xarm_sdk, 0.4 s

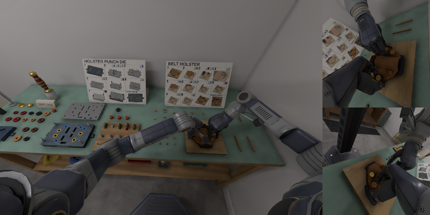R 466 -275 46, 0 0 -100, -43 90 0, 15, tips 14 26 125, 15 69 126, 6 43 73, -10 40 65, -22 39 59. L 457 -156 51, 0 0 -100, -71 71 -1, 14, tips 16 -26 124, 15 -69 125, 6 -42 72, -9 -39 64, -21 -39 59. Base. Head 3 48. Camera 113 2 640, 67 4 -74, 5 -100 0
right.set_servo_cartesian([466.4, -274.6, 46.2, 179.8, 0.0, -154.8])
right.set_gripper_position(136)
right.move_thumb(14.3, 25.6, 124.6)
right.move_index(15.1, 68.5, 125.7)
right.move_middle(6.4, 43.3, 73.0)
right.move_ring(-10.2, 40.2, 65.1)
right.move_little(-21.6, 39.1, 58.9)
left.set_servo_cartesian([456.6, -156.1, 50.7, -179.7, 0.0, -134.9])
left.set_gripper_position(128)
left.move_thumb(15.7, -25.7, 124.0)
left.move_index(15.0, -68.5, 124.9)
left.move_middle(6.3, -41.8, 71.7)
left.move_ring(-9.5, -39.3, 63.8)
left.move_little(-21.0, -38.8, 58.7)
base.move(0.0, 0.0, 0.0)
head.move(3.0, 48.0)

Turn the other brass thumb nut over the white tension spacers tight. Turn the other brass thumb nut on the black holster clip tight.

right.set_servo_cartesian([465.5, -274.7, 46.3, 179.8, 0.0, -154.8])
right.set_gripper_position(91)
right.move_thumb(14.7, 30.6, 124.6)
right.move_index(15.1, 63.5, 125.7)
right.move_middle(6.3, 43.5, 73.3)
right.move_ring(-10.2, 40.2, 66.2)
right.move_little(-21.4, 39.1, 59.1)
left.set_servo_cartesian([456.6, -155.9, 50.2, -179.9, 0.1, -135.1])
left.set_gripper_position(111)
left.move_thumb(15.5, -28.5, 124.0)
left.move_index(15.0, -65.6, 124.9)
left.move_middle(6.4, -43.4, 74.0)
left.move_ring(-9.5, -40.4, 65.5)
left.move_little(-20.7, -39.1, 59.2)
head.move(3.1, 48.0)
